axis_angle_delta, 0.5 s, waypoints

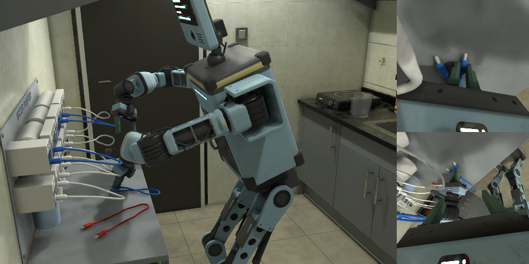R 423 -255 982, 6 61 -79, -69 -55 -48, 86. L 484 -132 795, 36 -27 -89, -61 -79 0, 14. Base. Camera 525 1448 1532, -23 -92 -31, -97 25 -1

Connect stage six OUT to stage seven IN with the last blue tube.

right position: 0.0 0.0 0.0; gripper: 10.0
left position: -0.1 0.0 0.3; gripper: 0.0
base: 0.0 0.0 0.0
